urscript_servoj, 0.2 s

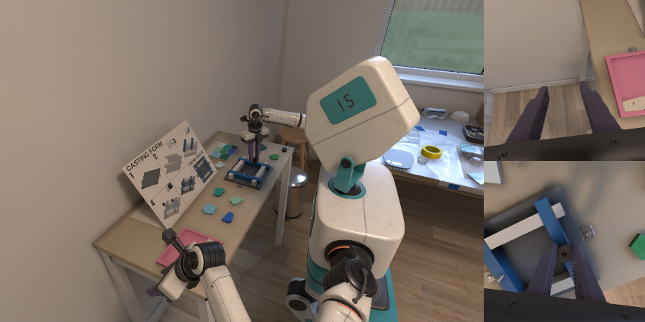R joints 88 72 -77 87 -91 101 57, 454 -470 54, 0 0 -100, -66 -75 0, 24. L joints 112 76 -94 122 -101 71 41, 514 315 158, 64 -9 -77, -14 -99 0, 50. Torso joints 290. Base. Camera 178 659 844, 24 -79 -57, -96 -29 0
servoj([1.5310, 1.2564, -1.3376, 1.5263, -1.5888, 1.7622, 0.9938]) # right
rq_move(207) # right
servoj([1.9572, 1.3310, -1.6373, 2.1272, -1.7685, 1.2400, 0.7109]) # left
rq_move(156) # left
set_torso([0.290])
set_base([0.000, 0.000, 0.0000])

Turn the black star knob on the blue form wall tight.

servoj([1.5155, 1.2552, -1.3200, 1.5218, -1.5970, 1.7636, 1.4686]) # right
rq_move(255) # right
servoj([1.9571, 1.3289, -1.6377, 2.1264, -1.7690, 1.2403, 0.7118]) # left
set_base([0.000, 0.000, -0.0004])
